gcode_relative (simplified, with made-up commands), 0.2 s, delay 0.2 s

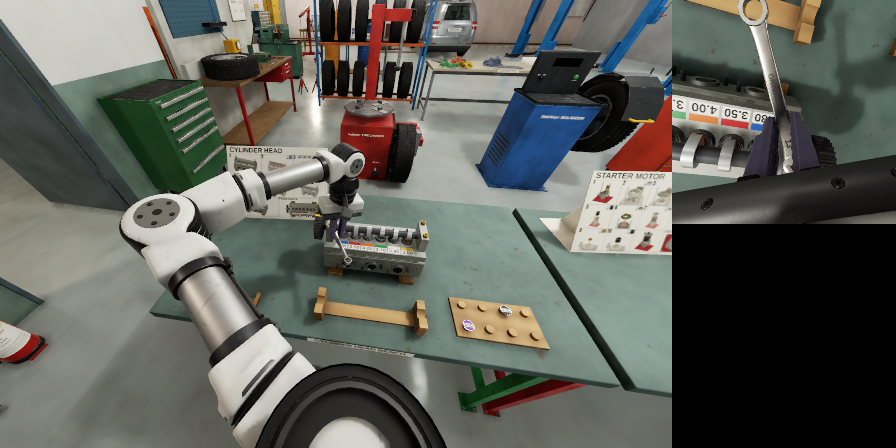R 697 73 999, -11 9 -99, -44 89 13, 14. Base. Camera 251 11 1472, 71 10 -69, 14 -99 0

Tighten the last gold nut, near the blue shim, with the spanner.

G91 G1 X0.0 Y0.0 Z0.0 A0.0 B0.0 C0.0 S0.2
